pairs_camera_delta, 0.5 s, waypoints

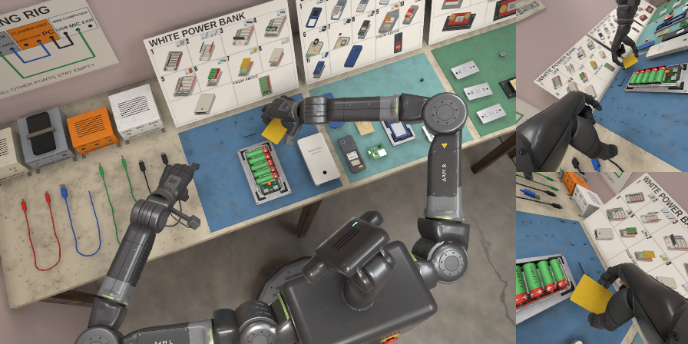R 61 -141 1340, 1 32 95, -82 -54 19, 56, tips 15 9 124, 24 80 126, 6 80 126, -10 41 65, -21 39 58. L -188 28 1241, 10 9 99, -33 94 -5, 50, tips 15 -3 125, 16 -91 125, 7 -44 74, -10 -40 66, -22 -39 59. Base. Camera 1279, -1 -33 -94

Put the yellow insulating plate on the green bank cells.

R: position x=-37 y=+81 z=-26 rotation rx=-0.8 ry=-13.6 rz=-39.2 grip=-3 thumb thumb_x=+0 thumb_y=+2 thumb_z=+0 index index_x=+0 index_y=-1 index_z=+0 middle middle_x=+0 middle_y=-1 middle_z=+0 ring ring_x=+0 ring_y=+0 ring_z=+0 little little_x=+1 little_y=+0 little_z=+0 | L: position x=+0 y=+0 z=+0 grip=+1 thumb thumb_x=+0 thumb_y=+0 thumb_z=+0 middle middle_x=+0 middle_y=+0 middle_z=-1 ring ring_x=+0 ring_y=+0 ring_z=-1 little little_x=+1 little_y=+0 little_z=+0 | base forward=+0 left=+0 turn_left=+0.0
